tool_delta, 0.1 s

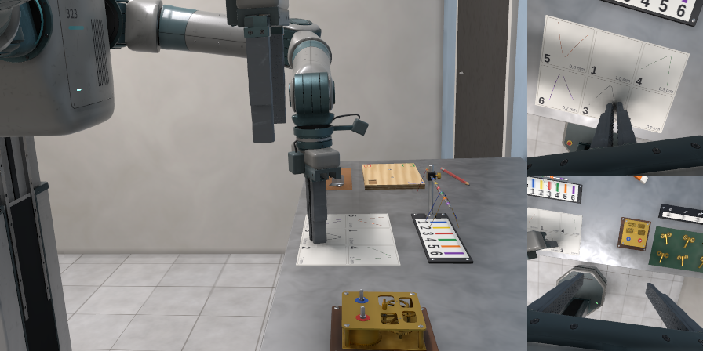R 3 109 717, 0 100 0, -13 0 -99, 128. L 79 361 985, 1 100 -1, 25 -1 -97, 8. Camera 376, -1 24 97, 100 6 0

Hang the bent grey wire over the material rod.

R500500500500500500500 L500501500500500500497
